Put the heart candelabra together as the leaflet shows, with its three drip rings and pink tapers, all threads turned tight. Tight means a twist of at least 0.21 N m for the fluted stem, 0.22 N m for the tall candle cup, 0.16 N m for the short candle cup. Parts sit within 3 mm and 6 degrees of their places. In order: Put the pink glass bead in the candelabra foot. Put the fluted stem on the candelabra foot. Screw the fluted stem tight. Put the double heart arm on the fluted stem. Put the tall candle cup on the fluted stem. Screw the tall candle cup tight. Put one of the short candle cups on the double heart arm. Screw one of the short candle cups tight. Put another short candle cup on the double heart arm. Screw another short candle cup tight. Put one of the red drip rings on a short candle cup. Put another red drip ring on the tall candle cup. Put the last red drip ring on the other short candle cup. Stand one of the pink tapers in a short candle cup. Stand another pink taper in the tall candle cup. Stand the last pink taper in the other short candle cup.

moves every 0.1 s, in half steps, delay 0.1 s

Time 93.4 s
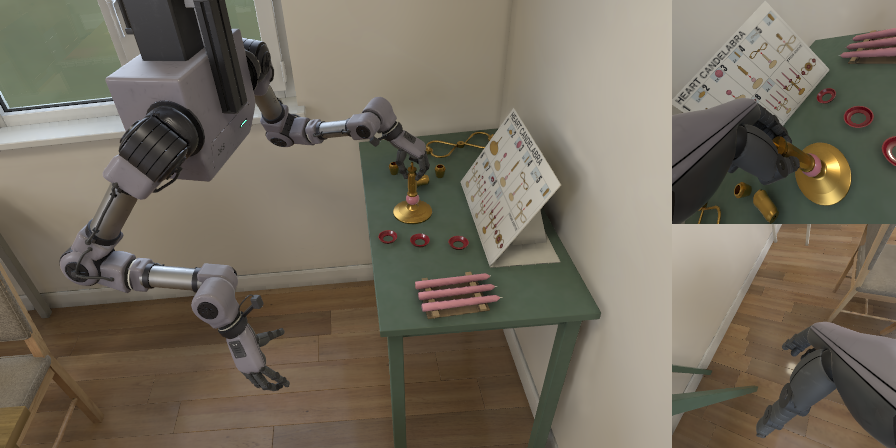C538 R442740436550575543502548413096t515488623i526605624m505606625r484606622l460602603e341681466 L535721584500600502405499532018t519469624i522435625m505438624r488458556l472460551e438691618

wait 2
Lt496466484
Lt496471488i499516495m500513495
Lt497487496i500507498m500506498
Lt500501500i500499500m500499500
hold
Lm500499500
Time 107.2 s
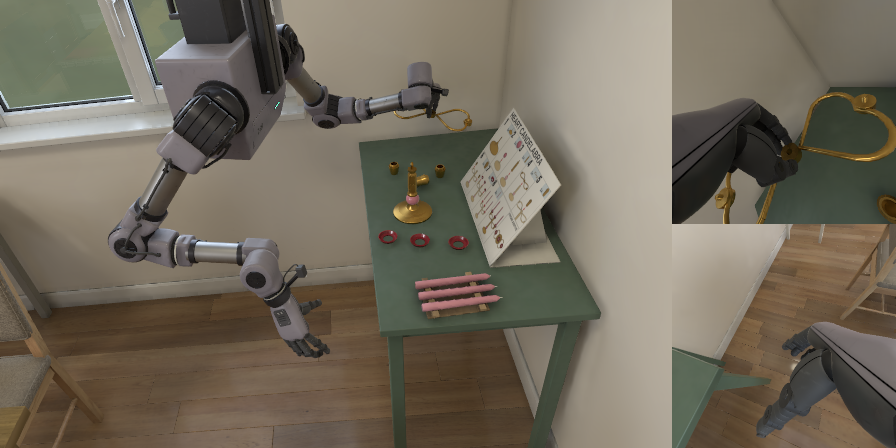C538 R465740457548576545505548413096t515488623i526605624m505606625r484606622l460602603e363681483 L559705654497599516457513411018t516472624i522436625m505442625r488457555l472460551e474688637

L502488489501508502500
L503480476501516502500
L505472461501524502500
L506466448501530502500
L506464436500534500500
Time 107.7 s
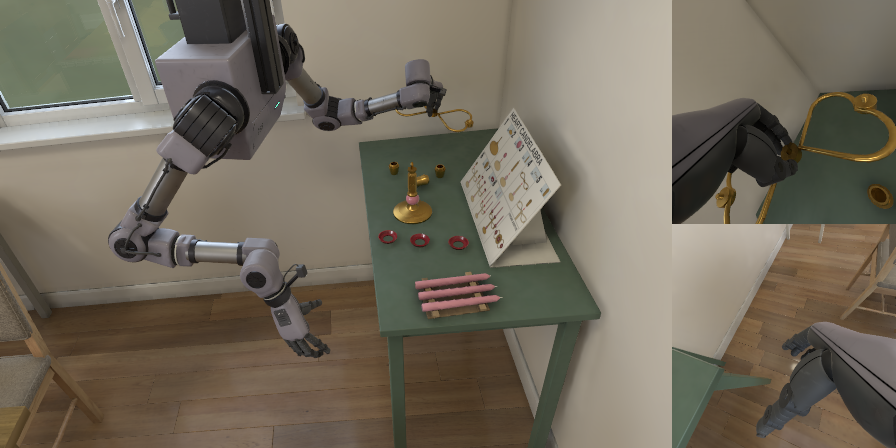C538 R465740457548576545505548413096t515488623i526605624m505606625r484606622l460602603e363681483 L560701648498598518445514417018t515471624i522436625m505441625r488457555l472460551e474689635

L505468427496538498500
L503472424492536498500
L500474421492536498500
L495478420491534497500
L489482418488534496500
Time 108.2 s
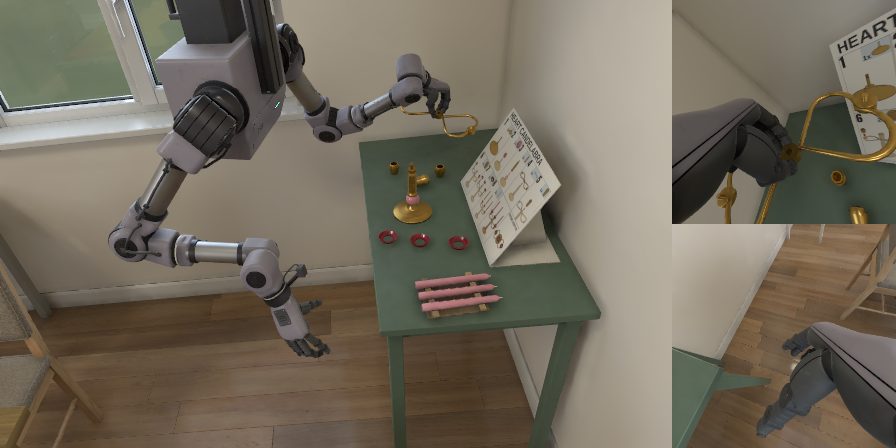C538 R465740457548576545505548413096t515488623i526605624m505606625r484606622l460602603e363681484 L561693628505599513421512440018t515471624i522436625m505441625r488457555l472460551e474694624

L483486420489534498500
L476490420489534498500
L469498420487534499500
L461506423487534502500
L449518426488534503500
